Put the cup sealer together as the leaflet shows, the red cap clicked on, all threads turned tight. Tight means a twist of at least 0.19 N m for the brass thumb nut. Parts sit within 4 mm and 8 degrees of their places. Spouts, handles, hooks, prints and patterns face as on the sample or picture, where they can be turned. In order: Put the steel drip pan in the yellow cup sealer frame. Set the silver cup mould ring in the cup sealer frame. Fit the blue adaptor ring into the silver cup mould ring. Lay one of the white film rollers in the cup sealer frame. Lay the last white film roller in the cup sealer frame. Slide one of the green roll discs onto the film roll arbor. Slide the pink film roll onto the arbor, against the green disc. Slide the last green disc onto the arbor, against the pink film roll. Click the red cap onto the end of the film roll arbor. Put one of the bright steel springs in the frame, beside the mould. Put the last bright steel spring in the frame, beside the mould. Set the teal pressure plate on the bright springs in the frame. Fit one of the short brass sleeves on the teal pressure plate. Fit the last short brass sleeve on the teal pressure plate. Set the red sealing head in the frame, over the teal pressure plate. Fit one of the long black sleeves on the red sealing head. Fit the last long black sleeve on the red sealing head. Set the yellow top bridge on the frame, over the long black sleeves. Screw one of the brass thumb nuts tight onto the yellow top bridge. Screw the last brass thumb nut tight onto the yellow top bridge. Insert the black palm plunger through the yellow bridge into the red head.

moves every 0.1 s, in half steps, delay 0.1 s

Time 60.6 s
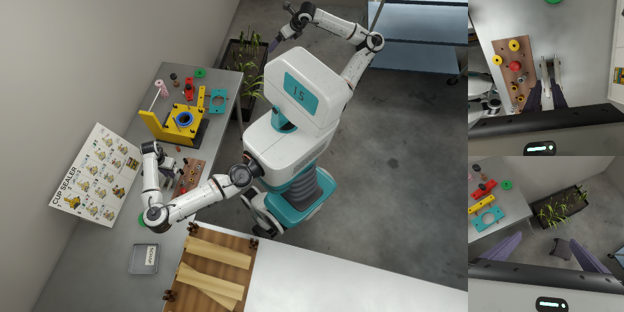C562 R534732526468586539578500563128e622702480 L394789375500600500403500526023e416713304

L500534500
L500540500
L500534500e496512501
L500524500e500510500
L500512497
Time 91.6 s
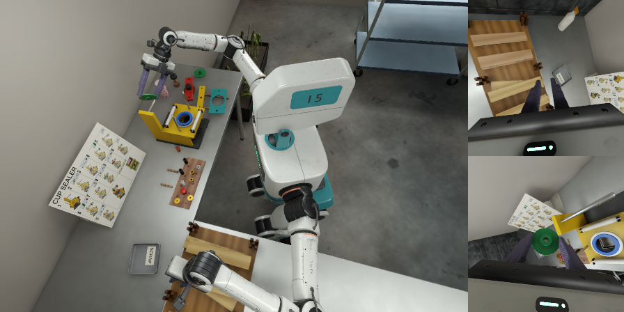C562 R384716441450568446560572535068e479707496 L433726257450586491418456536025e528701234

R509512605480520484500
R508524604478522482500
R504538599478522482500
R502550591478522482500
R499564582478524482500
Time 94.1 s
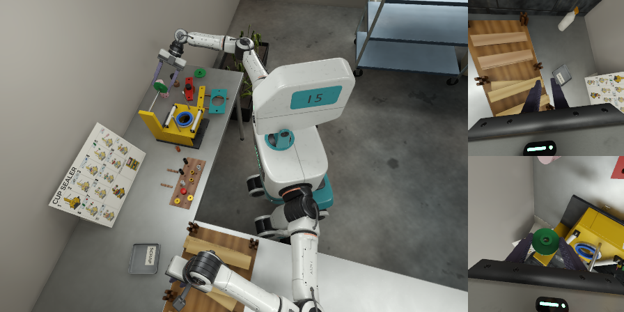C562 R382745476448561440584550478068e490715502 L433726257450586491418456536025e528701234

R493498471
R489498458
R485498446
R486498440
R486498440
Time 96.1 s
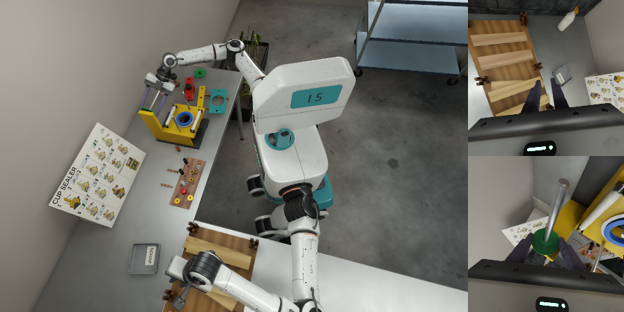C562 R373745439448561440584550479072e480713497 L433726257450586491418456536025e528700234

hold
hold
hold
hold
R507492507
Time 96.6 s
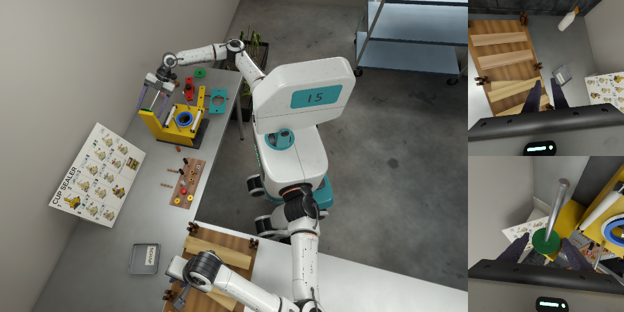C562 R373745439448561440584550479088e480713497 L433726256450586491418456536025e528700234

R515484519
R522480542496506498500
R524484562493514495495
R515504576490522492500
R505526579488528490492
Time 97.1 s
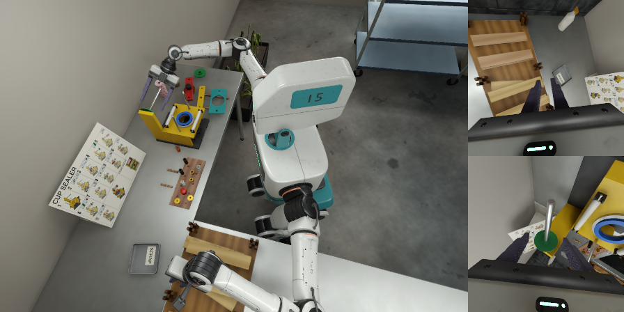C562 R377741450445560442583547471088e486714500 L433726257450586491418456536025e528700234

R498536581485532489500
R498536581485532489500
R498536581488532490500
R498536581488534490500
R499536579485534489494
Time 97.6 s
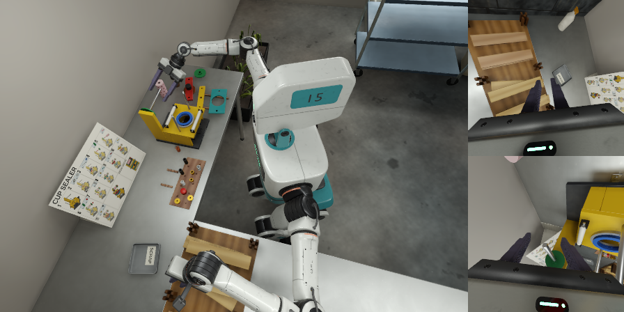C562 R377752474434559453572532438080e497716504 L433726256450586491418456536025e528700234

R501538581485532489491
R499538579488532490500
R498536581488532490497
R501536581488532490500
R501538581488532490497
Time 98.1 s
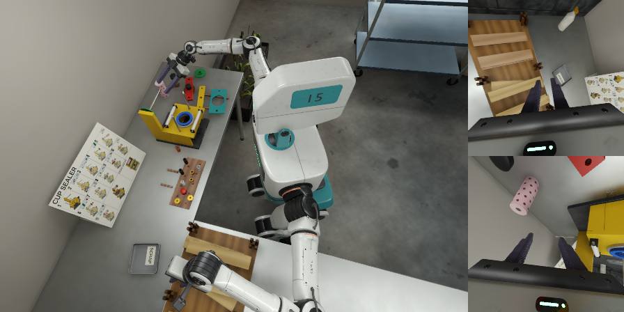C562 R377762496428561466552515416068e500717504 L433726256450586491418456536025e528700234

R501538581485532489500
R498538578485532489500
R490540566489528491500
R484540550493522493500
R479532525496514496500
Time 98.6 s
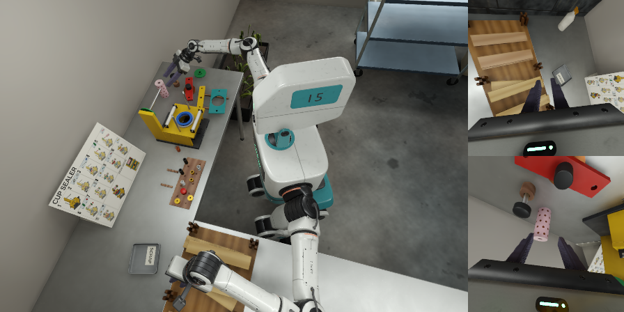C562 R376772514426564478530501405065e497717504 L433726257450586491418456536025e528700234

R480522505499506499497
R489510497500500500497
R497504497501500501497
hold
hold
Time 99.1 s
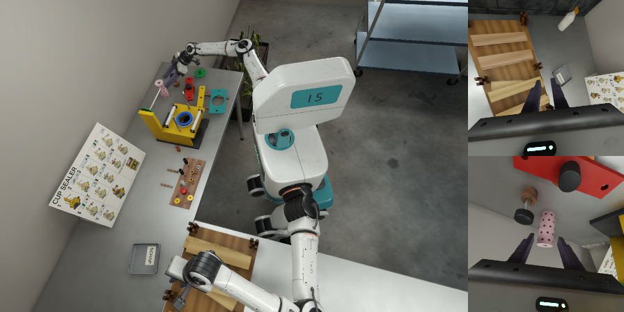C562 R373776516426564480526500403062e492718502 L433726256450586491418456536025e528700234

hold
hold
R492506497
R482514495499498499500
R471526492
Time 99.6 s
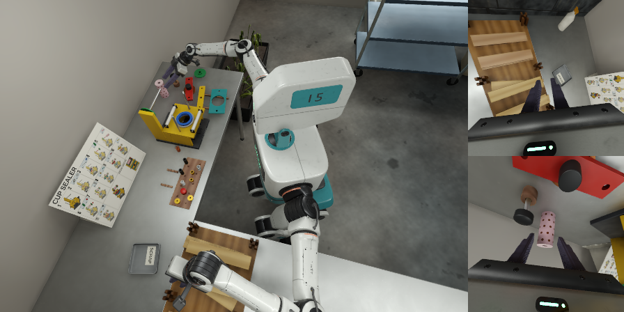C562 R371777515426564479526500404062e490719501 L433726256450586491418456536025e528700234

R464532490
R464532490
R466528490
R475522493
R483514496
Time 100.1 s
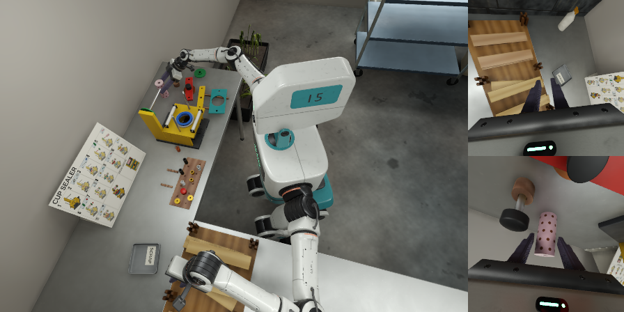C562 R362785512426564479527499404062e478723496 L433726256450586491418456536025e528700234

R493506498
hold
R500500500
R500500500501500499494
hold
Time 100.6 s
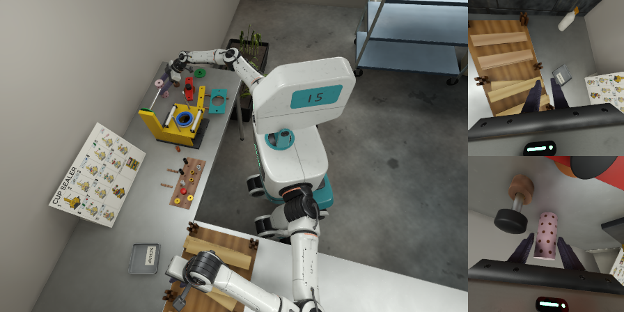C562 R361786512426565479527500404062e477724496 L433726257450586491418456536025e528700234

R499500499500500500500
R500500500499500501494
hold
R501500501500500500494
R500500500
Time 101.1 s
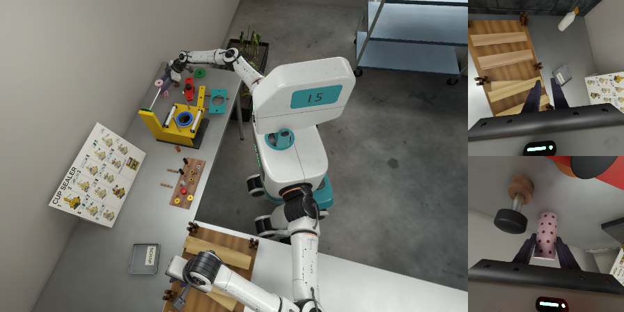C562 R361786512426564479527499404048e477724496 L433726256450586491418456536025e528700234

R500500500501500499494
hold
hold
hold
hold
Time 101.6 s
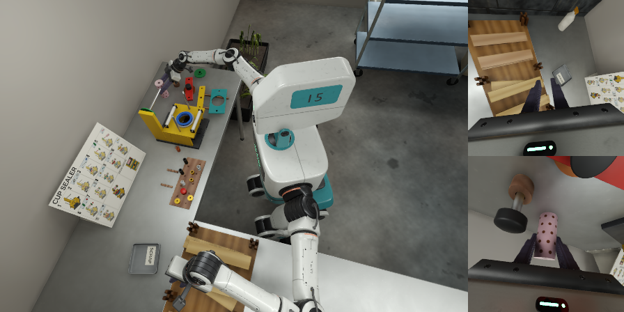C562 R361786512427565479527500404048e477724495 L433726256450586491418456536025e528700234

R500488500
R500472500501500499500
R506456495512498495500
R515450489520494490500
R519456488528492486500
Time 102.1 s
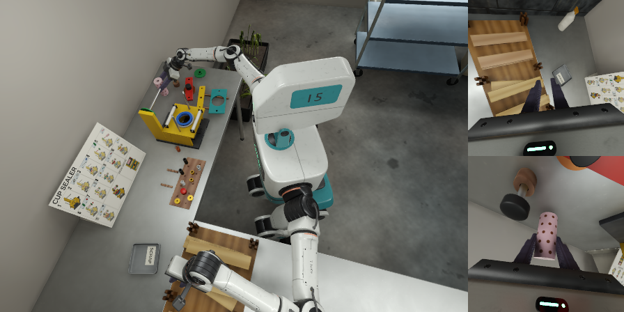C562 R363778511430570484529507404048e480719497 L433726257450586491418456536025e528700234

R520470487530490483500
R520476487530490483500
R522478488530490483500
R522478488532490482500
R520478487532490482500
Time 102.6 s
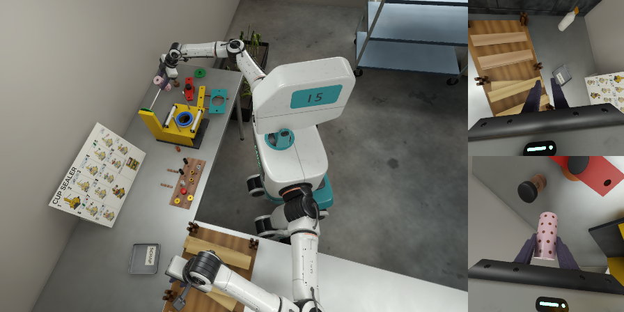C562 R369772508444583501540528413048e481714498 L433726257450586491418456536025e528700234

R519476488530490483500
R520474490530492483500
R520474490532492482500
R522474488532490482500
R522476488532490482500
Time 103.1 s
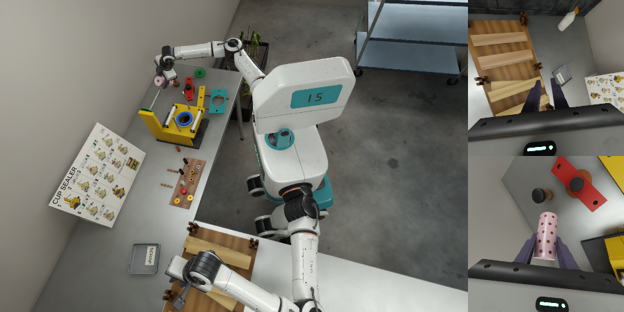C562 R374766505457588521552543426048e478711496 L433726257450586491418456536025e528700234

R519474488530490483500e482476486
R519474488529492481500e480474484
R522472488531492480500e475482482
R522472488532490482500
R519472488532490482500
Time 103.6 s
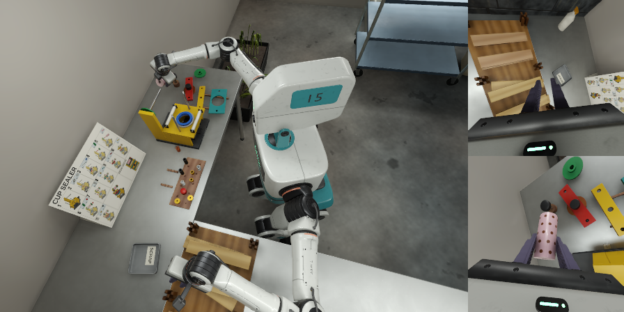C562 R380758502470584545568552448048e472705492 L433726257450586491418456536025e528700234

R519472488532492482500
R519470488530492483500
R519470488530490483500
R519470488530490483500
R516474488526494484500
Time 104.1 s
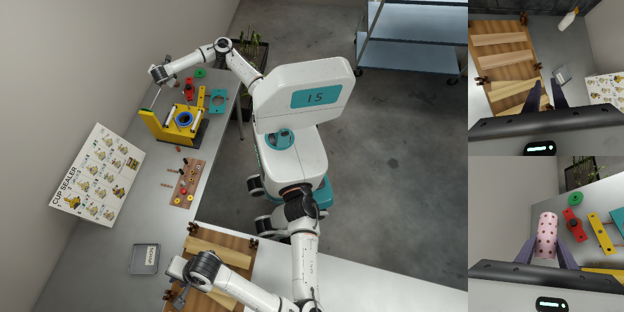C562 R385751499478573565579552468048e468702488 L433726257450586491418456536025e528700234

R512482492519496488500
R504490496510496493500
R501496499
hold
hold
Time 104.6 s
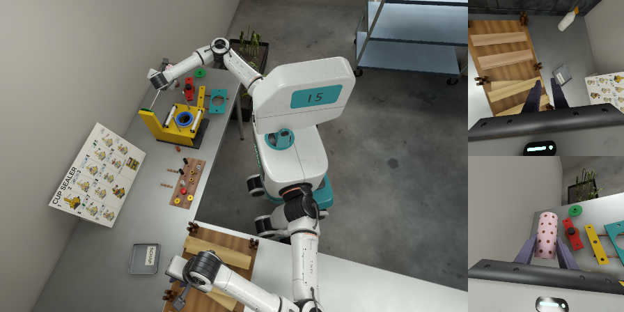C562 R386748497480566572584549477048e465701485 L433726257450586491418456536025e528700234

R499500490
R497500479
R492498467501500501500
R490498463
R493498469
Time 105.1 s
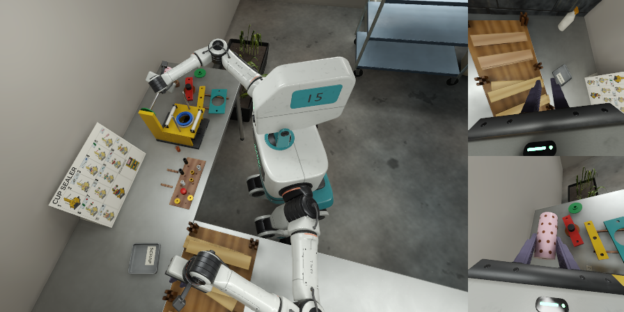C562 R385748491480566572584550477048e462700482 L433726256450586491418456536025e528700234

R495498477
R495498483
R496498484
R496498484
R495500480
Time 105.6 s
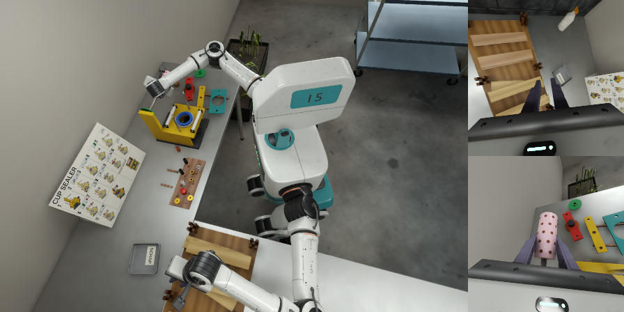C562 R384748486480566572583550477048e460700480 L433726257450586491418456536025e528700234

R492498467
R489498453
R485498446e475486461
R486500443e472490458
R486498443e475498461
